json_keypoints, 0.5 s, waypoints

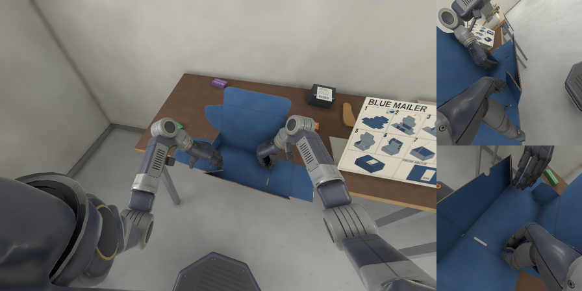R 546 -59 797, -3 -28 -96, 2 96 -28, 0, tips 19 38 124, 20 50 124, 6 49 124, -12 44 119, -27 49 109. L 453 186 816, 2 -5 -100, -27 96 -5, 96, tips 15 12 123, 21 -107 123, 4 -106 126, -13 -106 122, -28 -104 102. Base. Camera 100 23 1438, 59 18 -78, 30 -96 0
{"right": {"points": [550.3, -25.1, 911.8, 546.1, -68.7, 799.7, 546.5, -49.5, 794.0], "thumb": [19.0, 37.8, 123.5], "index": [20.4, 50.4, 124.2], "middle": [6.3, 48.6, 124.3], "ring": [-12.2, 43.8, 119.2], "little": [-26.7, 48.6, 109.1]}, "left": {"points": [450.5, 192.3, 935.3, 436.9, 241.8, 812.3, 468.5, 130.4, 818.7], "thumb": [14.8, 11.7, 123.0], "index": [20.6, -106.7, 123.5], "middle": [3.8, -106.5, 125.6], "ring": [-12.6, -106.3, 122.0], "little": [-28.2, -104.4, 102.2]}, "base": [0.0, 0.0, 0.000]}

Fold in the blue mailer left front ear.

{"right": {"points": [554.1, -25.4, 895.2, 544.1, -71.8, 784.5, 544.4, -52.7, 778.3], "thumb": [20.4, 73.5, 104.0], "index": [18.7, 32.9, 115.0], "middle": [5.3, 40.8, 120.2], "ring": [-11.8, 43.9, 119.2], "little": [-28.0, 48.9, 109.2]}, "left": {"points": [447.0, 237.9, 940.7, 421.9, 271.1, 814.1, 493.1, 180.8, 829.4], "thumb": [14.8, 12.1, 123.5], "index": [22.1, -106.4, 123.3], "middle": [3.8, -107.2, 124.8], "ring": [-12.5, -106.5, 121.9], "little": [-28.1, -103.9, 102.7]}, "base": [0.0, 0.1, 0.000]}
